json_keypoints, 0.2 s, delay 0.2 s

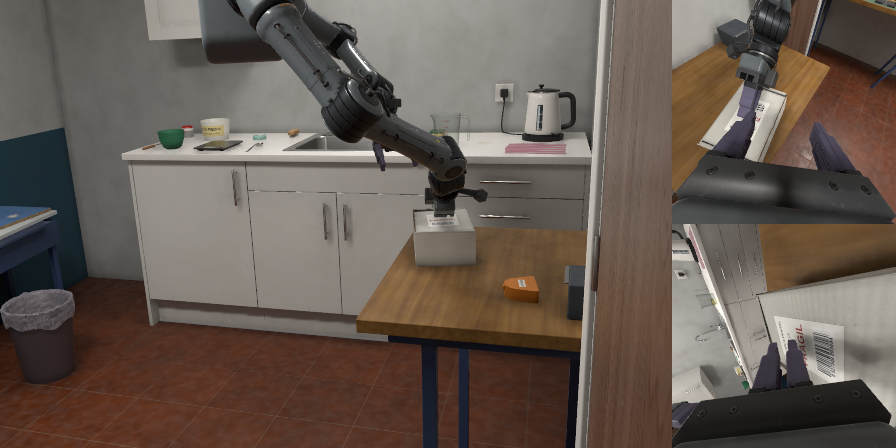R 461 -8 116, 7 81 -58, -5 -57 -82, 13. L 359 51 233, 15 -77 -63, -99 -14 -6, 76. Base. Camera 194 -1681 572, 0 96 -28, 100 -1 -5
{"right": {"points": [451.7, -105.9, 185.1, 461.4, 1.3, 129.4, 459.6, -17.8, 102.2]}, "left": {"points": [341.0, 143.2, 307.8, 311.1, 44.8, 229.5, 406.2, 57.9, 235.8]}, "base": [0.0, 0.0, 0.000]}

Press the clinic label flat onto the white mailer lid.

{"right": {"points": [454.6, -73.4, 177.2, 464.3, 33.8, 121.6, 462.5, 14.7, 94.4]}, "left": {"points": [341.0, 143.1, 308.0, 311.1, 44.7, 229.7, 406.2, 57.8, 235.9]}}
